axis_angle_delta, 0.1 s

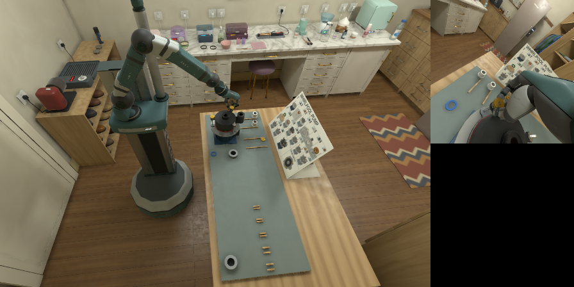R 48 587 1076, 0 1 -100, 1 100 1, 10, tips 11 28 125, 18 63 126, 6 45 69. Base. Camera 985 396 1921, -62 6 -78, 10 99 0

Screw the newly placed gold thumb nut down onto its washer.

position: 0.0 0.0 0.0; gripper: 0.0; thumb: 0.9 1.4 -0.4; index: -0.1 -1.3 -0.4; middle: 0.0 0.0 -0.1
base: 0.0 0.0 0.0
